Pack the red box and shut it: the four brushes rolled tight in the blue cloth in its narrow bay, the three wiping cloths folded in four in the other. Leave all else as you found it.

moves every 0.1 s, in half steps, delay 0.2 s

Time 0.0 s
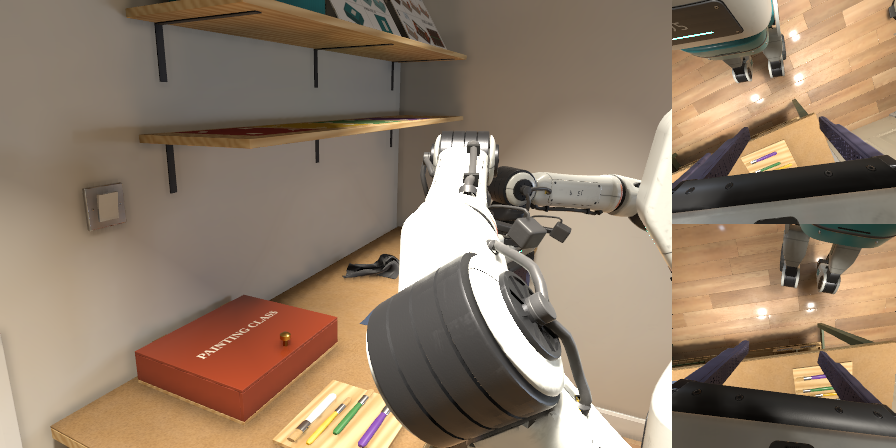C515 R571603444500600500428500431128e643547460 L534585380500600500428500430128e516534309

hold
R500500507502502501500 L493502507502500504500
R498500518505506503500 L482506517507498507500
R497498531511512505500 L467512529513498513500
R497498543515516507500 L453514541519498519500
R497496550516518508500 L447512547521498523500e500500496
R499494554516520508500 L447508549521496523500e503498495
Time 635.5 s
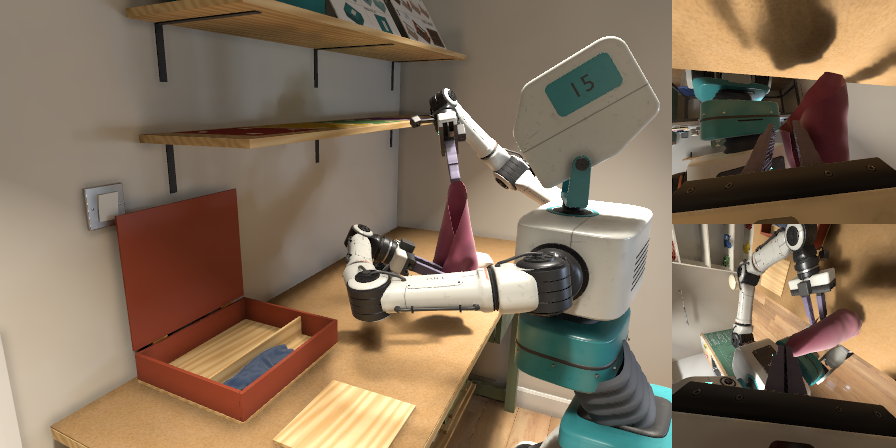C515 R576552553500573431524567570002e630554605 L575614539591540495505500600032e516593468

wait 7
L501500498500500500496
L502498497
L500496496500500500496
L500496496e497490501
hold
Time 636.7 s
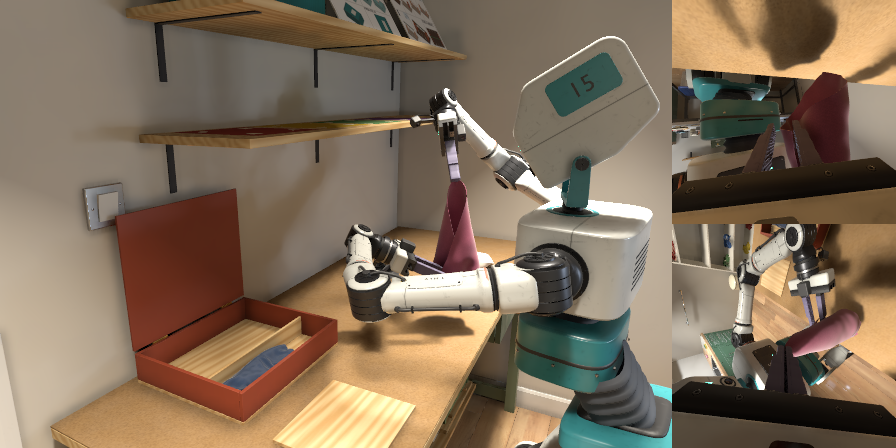C515 R576552553500573431524567570002e630554605 L576613539591540495505500600032e516593468

L501500498500500500496
L500500500
L500500500500500500496
hold
L500500500500500500496
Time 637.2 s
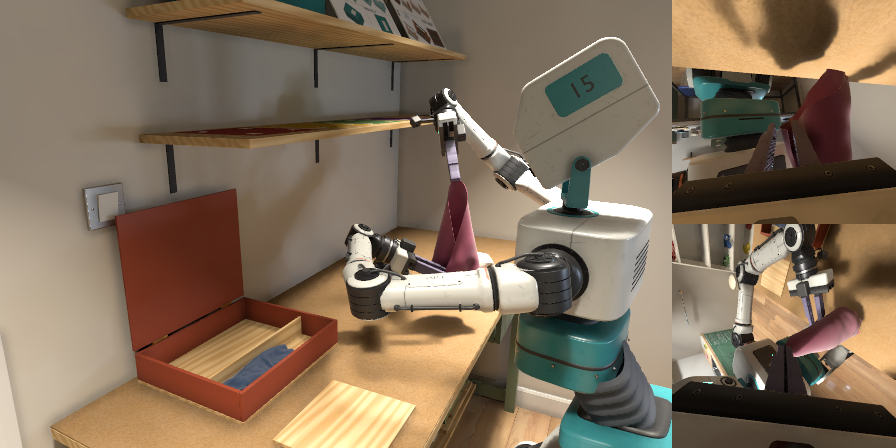C515 R576552553500573431524567570002e630554605 L576613539591540495505500600028e515592467

hold
L500500500500500500496
hold
L500500500500500500496
hold
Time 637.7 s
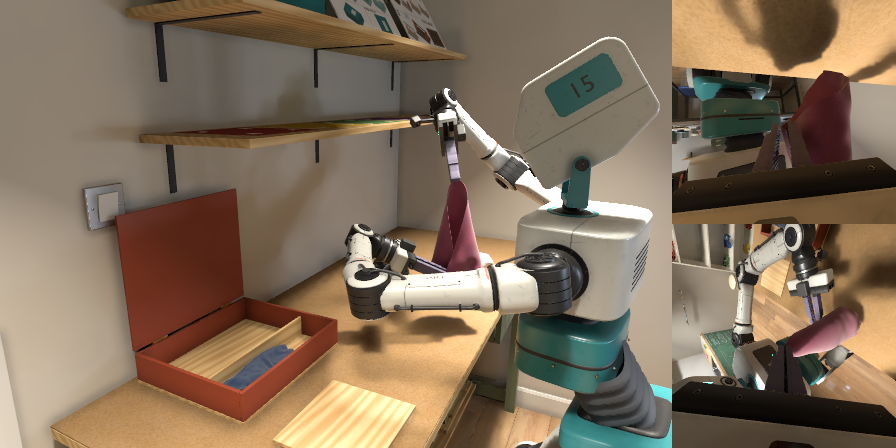C515 R576552553500573431524567570002e630554605 L576613539591540495506500600016e515592467

L500500500500500500497
hold
L500500500500500500497
hold
L500500500500500500497
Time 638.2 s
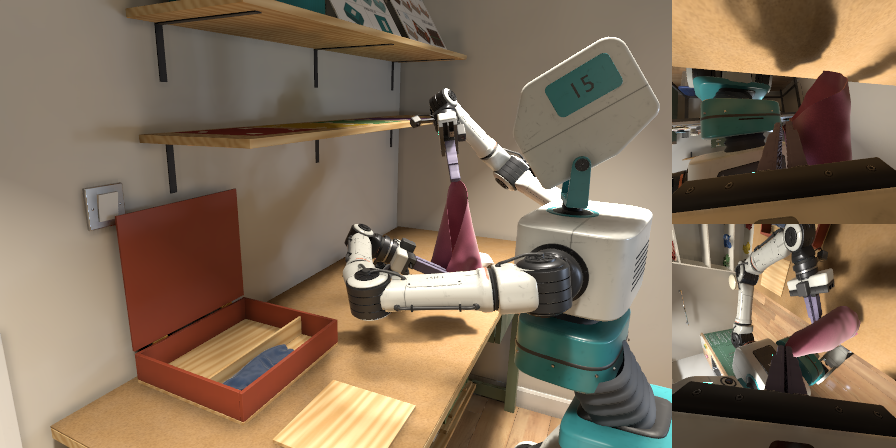C515 R576552553500573431524567570002e630554605 L576613539591540495506500600002e515592467

hold
hold
L500500500500500500505
hold
hold
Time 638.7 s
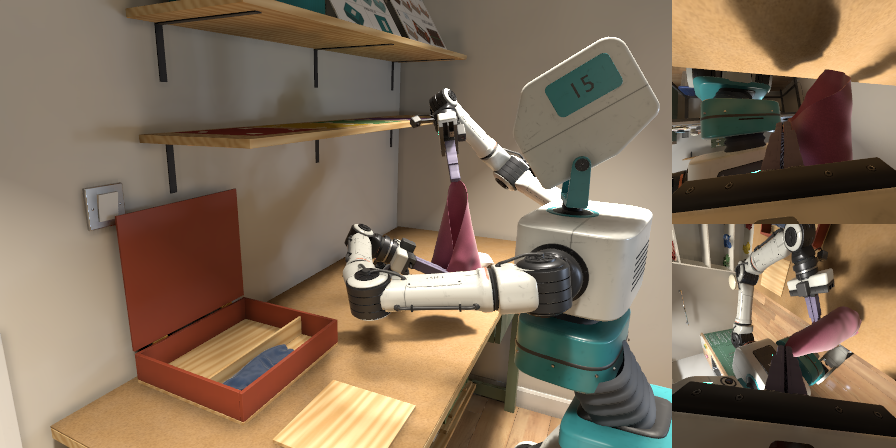C515 R576552553500573431524567570002e630554605 L576613539591540495506500600002e515592467

hold
hold
hold
hold
hold
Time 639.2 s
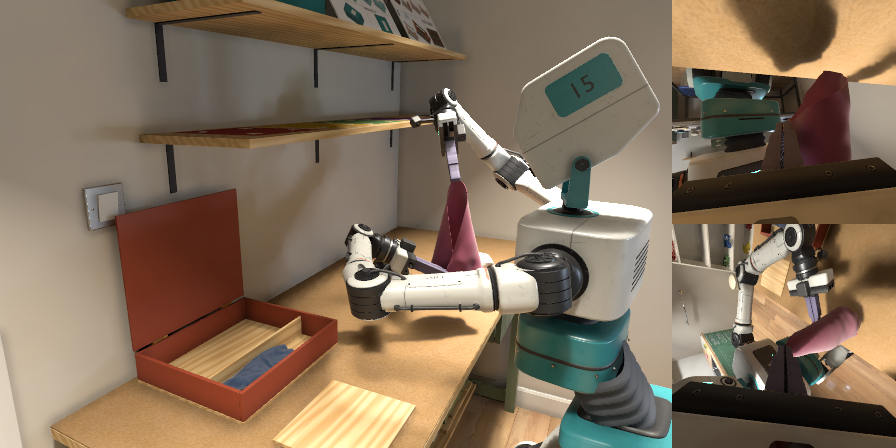C515 R576552553500573431524567570002e630554605 L576613539591540495506500600002e515592467

hold
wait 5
R501502503499506497500 L496494500500496504500
R498504506499512497500 L490488496500492507500
R497508512499518494500 L484482495498486511500
R498510515498522492500 L482478495499482513500
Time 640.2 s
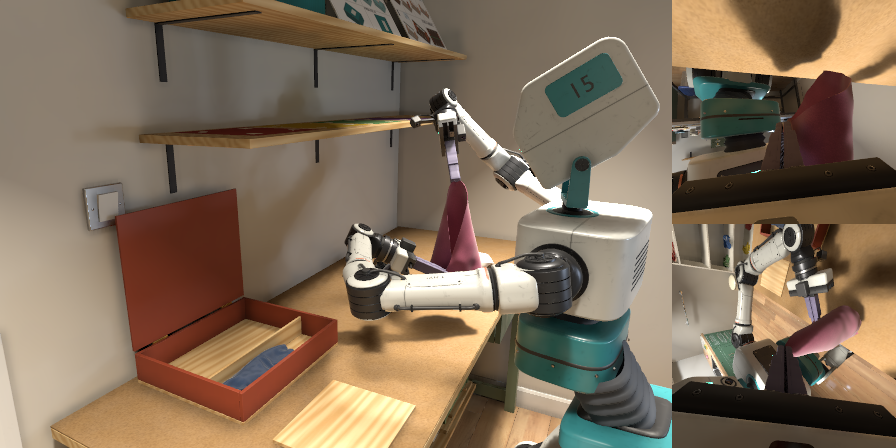C515 R576552554500572431526567570002e630554605 L575612538591541496505500600002e515591466

R495510516498526492500 L479476496498482515500
R495512516498526492500 L478476493498482515500
R496512517498526492500e533504516 L478476493498482515500
R496510517498526492500 L478476493498480515500
R498508515498526492500 L480476494498480515500
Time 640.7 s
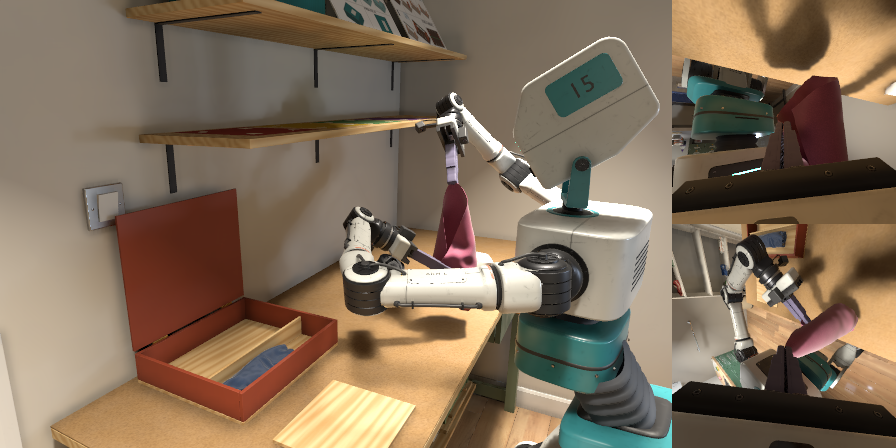C515 R575554557490572431544565562002e636557609 L570607537585552509489501599002e513585457

R496510514498526492500 L480476494498482515500
R495512516498526492500 L477476495498482515500e501464468
R496512517498526492500 L478476493499482516500
R496510517498526492500 L480476494499482516500
R495510516498526492500 L480476494498480515500
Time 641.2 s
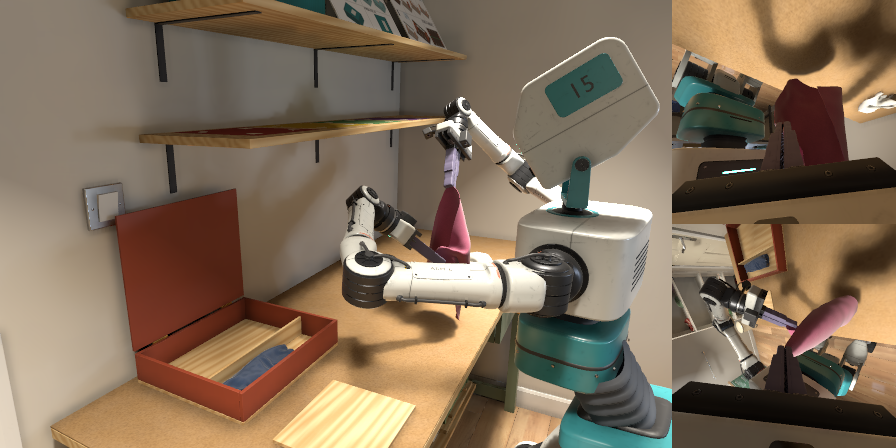C515 R574557561479572434563562547002e644558613 L564600536573564522471500596002e513576448

R495510516498526492500 L478476493498480515500
R498510515500526493500 L478476493498482515500
R496510517500526493500 L480476494498482515500
R496510517498524492500e527496503 L479476496496480517500
R495510516498526492500 L478476493496480517500
